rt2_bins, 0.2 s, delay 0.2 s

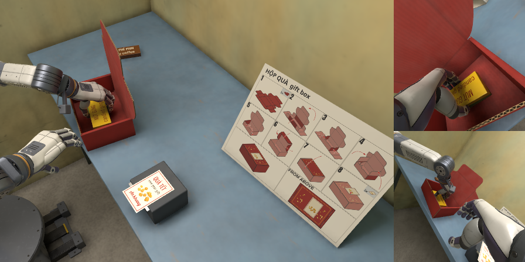R 545 -178 960, 21 33 -92, 51 77 39, 60, tips 15 9 125, 21 84 125, 4 84 126, -12 85 122, -28 87 109. L 616 86 837, -4 17 -98, -98 -22 0, 55, tips 15 -11 124, 21 -80 125, 4 -81 125, -13 -82 122, -28 -78 109. Camera 781 -718 1604, 14 64 -76, 98 -22 -1

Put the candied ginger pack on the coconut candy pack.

0 128 128 128 128 128 128 95 128 128 128 128 128 128 128 128 128 128 128 128 128 128 128 128 128 128 128 128 128 107 128 152 132 128 115 130 128 120 129 127 122 129 128 126 128
